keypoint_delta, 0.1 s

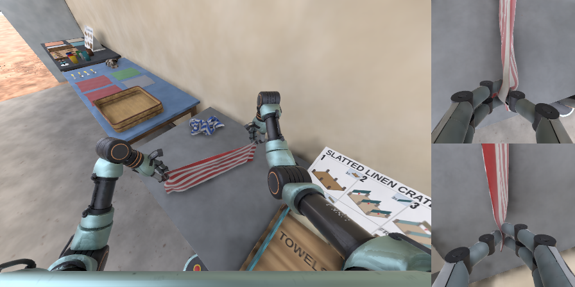R 205 542 505, -1 100 0, -42 0 91, 0, tips 0 -9 146, 12 6 147, -12 8 149. L -213 542 310, 37 91 17, 42 0 -91, 0, tips 0 5 145, 12 -4 147, -12 -4 146. Base. Head 0 48. Camera 695, 0 74 67, 100 0 0

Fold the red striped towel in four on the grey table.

R499505503501499500501499500t500533479i500476486m500470483 L500504502496502500496501500t500471481i500522487m500524487 B500500500
